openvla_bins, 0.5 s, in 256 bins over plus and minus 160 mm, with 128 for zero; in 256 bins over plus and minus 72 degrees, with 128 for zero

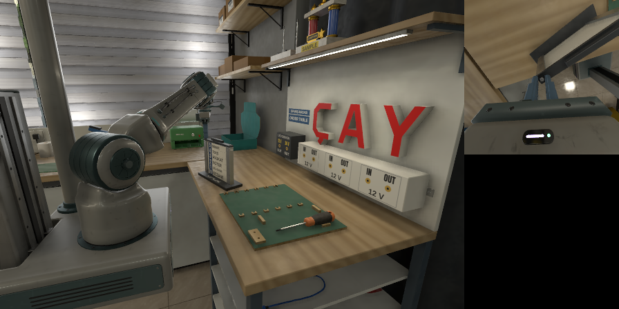R -132 -96 1139, 2 97 25, 7 24 -97, 14. Base. Camera 1285, -2 -97 -25

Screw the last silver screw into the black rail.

128 128 128 127 85 117 0 128 128 128
